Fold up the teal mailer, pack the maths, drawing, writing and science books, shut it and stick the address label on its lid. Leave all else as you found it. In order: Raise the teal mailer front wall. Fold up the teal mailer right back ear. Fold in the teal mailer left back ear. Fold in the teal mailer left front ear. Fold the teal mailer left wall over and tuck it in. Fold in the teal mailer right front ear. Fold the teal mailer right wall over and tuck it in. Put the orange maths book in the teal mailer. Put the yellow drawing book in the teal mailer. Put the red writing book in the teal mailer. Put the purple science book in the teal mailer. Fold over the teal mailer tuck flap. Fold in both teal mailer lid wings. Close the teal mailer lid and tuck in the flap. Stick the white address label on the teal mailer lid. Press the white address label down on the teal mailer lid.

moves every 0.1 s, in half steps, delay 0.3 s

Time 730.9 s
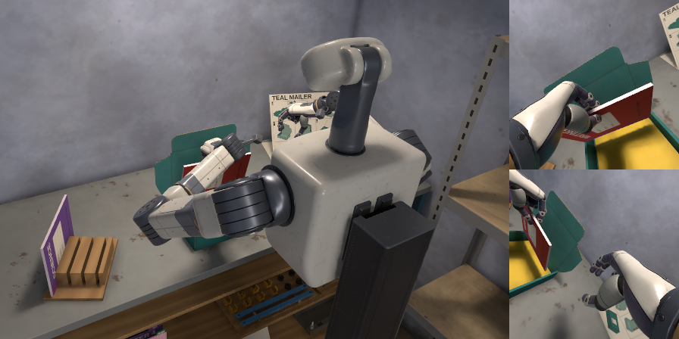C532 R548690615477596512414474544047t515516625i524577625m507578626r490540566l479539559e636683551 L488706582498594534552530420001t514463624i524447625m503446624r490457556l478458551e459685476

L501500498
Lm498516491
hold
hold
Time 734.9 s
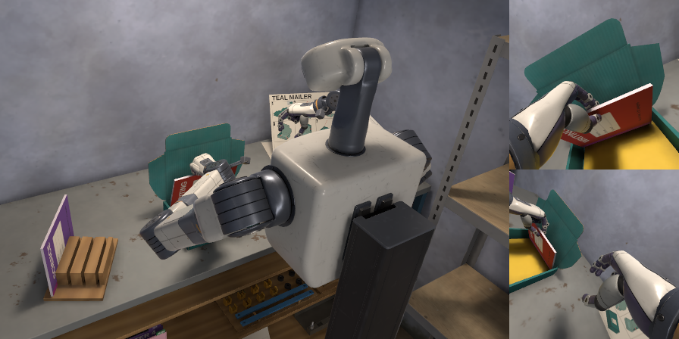C532 R548690615477596512414474544047t515516625i524577625m507578626r490540566l479539559e636683551 L479725589493587550555545429001t515462623i523446626m506445624r490457556l478458551e464692472

L526536459521504516500
L525540461523504517500
L522542462522502519500
L521542465522502519500
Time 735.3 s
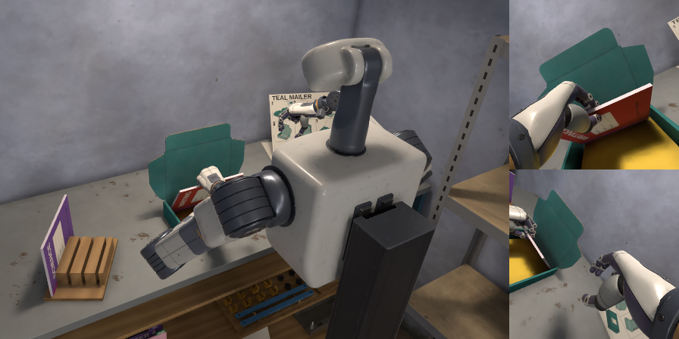C532 R548690615477596512414474544047t515516625i524577625m507578626r490540566l479539559e636683551 L484729581485577562547561436001t515462624i523447626m505446624r490457556l478458551e466699462

L519540469521502516500
L516534475519502516500
L514530480518502513500
L510516489511502510500
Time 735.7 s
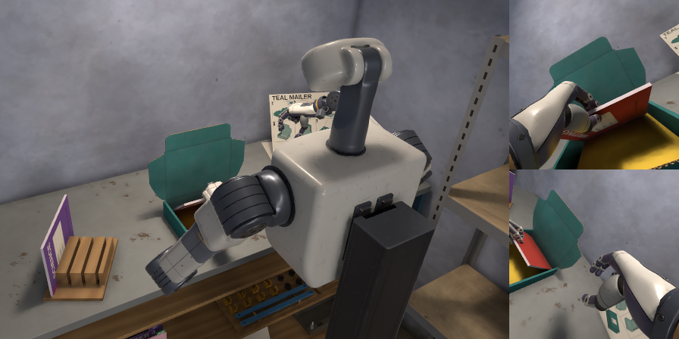C532 R548690615477596512414474544047t515516625i524577625m507578626r490540566l479539559e636683551 L488736575477564573538575446001t515462624i523447626m505446624r490457556l478458551e470705455

hold
L500500500500500500500
L500500500
hold
